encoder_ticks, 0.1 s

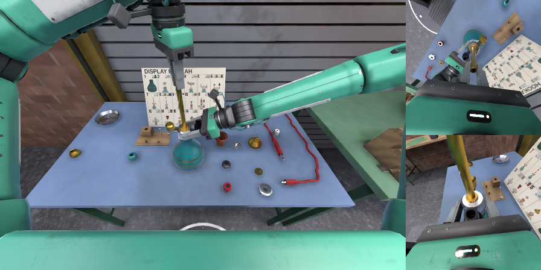R joints 117 30 -128 121 -125 -8 42, 479 59 186, 5 90 -42, 100 -6 0, 53. L joints 113 27 -78 102 -64 106 -156, 480 65 367, 0 -1 -100, 84 54 -1, 15. Torso joints 474. Base. Head 0 48. Camera 133 -1 543, 67 0 -75, 0 -100 0
3382,2393,589,3425,626,1951,2522,53,3334,2354,1165,3208,1318,3254,270,15,474,0,0,2048,2048,2594

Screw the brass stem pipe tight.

3388,2382,575,3423,626,1949,2529,44,3351,2360,1144,3205,1333,3237,359,26,473,0,0,2048,2048,2594
